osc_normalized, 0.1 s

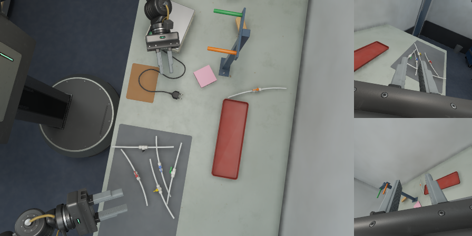R 552 -234 441, 87 45 -18, 28 -76 -58, 45. L 572 182 246, 34 -92 -19, -93 -36 8, 22. Base. Camera 660 -68 1175, -2 10 -99, 98 22 1

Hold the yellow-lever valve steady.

[0.006, 0.013, -0.084, 0.093, 0.074, -0.013, 0.18, 0.001, -0.101, -0.060, 0.013, 0.024, 0.015, 0.60, 0.000, 0.000, 0.000]
